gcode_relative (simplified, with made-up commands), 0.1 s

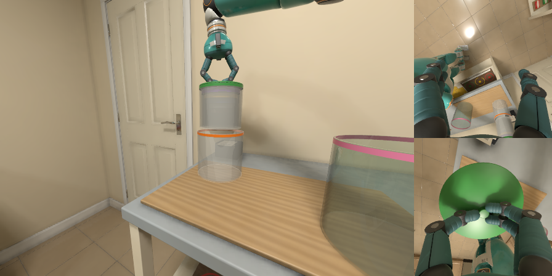R 552 -366 1177, -6 -7 -100, -62 -78 9, 8, tips 0 -14 130, 12 12 132, -12 11 132. L 388 268 1271, 0 0 -100, 100 -8 0, 126, tips 0 75 145, 12 -74 147, -12 -74 147. Base. Head -35 10. Camera 185 -54 1086, 81 -56 -18, -57 -82 0

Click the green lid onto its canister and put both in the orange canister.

T1 G91 G1 X-0.1 Y0.1 Z-7.8 A0.0 B0.0 C0.0 S0.0
